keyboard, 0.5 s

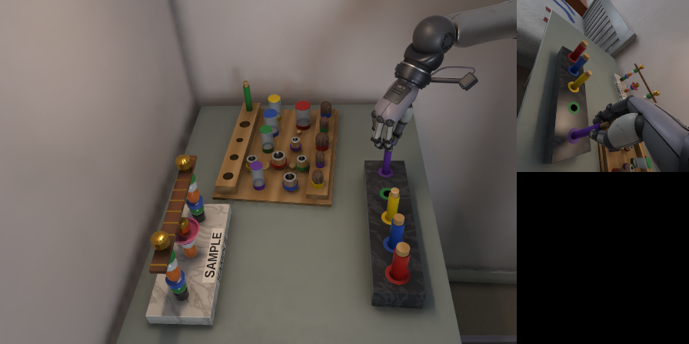R 194 565 655, -2 100 -1, -79 -2 -62, 6, tips 13 30 104, 20 49 105, 4 50 105, -8 36 47. Base. Camera 687, -7 68 73, 99 10 0

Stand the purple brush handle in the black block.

> f12 x6
